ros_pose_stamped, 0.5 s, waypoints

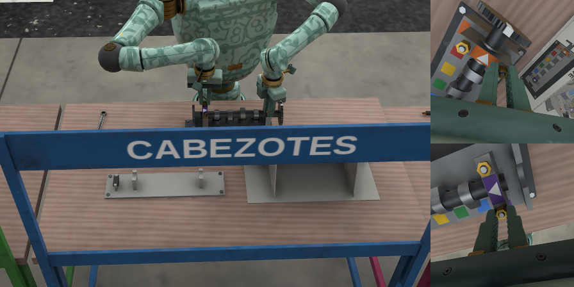R 369 -200 143, -3 1 -100, -40 -92 0, 14. L 491 -18 143, 0 0 -100, 100 9 0, 12. Base. Camera 1720 -680 1359, -66 26 -70, 35 94 1
right_pose: {position: {x: 0.3695, y: -0.1998, z: 0.1432}, orientation: {x: -0.979, y: 0.203, z: 0.018, w: 0.003}}
right_gripper: {position: 0.0137}
left_pose: {position: {x: 0.4910, y: -0.0182, z: 0.1427}, orientation: {x: 0.674, y: 0.739, z: -0.002, w: 0.000}}
left_gripper: {position: 0.0122}
base: {forward: 0.0000, left: 0.0000, turn_left: 0.000}

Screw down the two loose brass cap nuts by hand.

right_pose: {position: {x: 0.3759, y: -0.2008, z: 0.1426}, orientation: {x: -0.702, y: 0.712, z: 0.009, w: -0.005}}
right_gripper: {position: 0.0087}
left_pose: {position: {x: 0.4916, y: -0.0199, z: 0.1431}, orientation: {x: 0.971, y: 0.240, z: -0.002, w: 0.000}}
left_gripper: {position: 0.0092}
base: {forward: 0.0001, left: 0.0000, turn_left: 0.000}
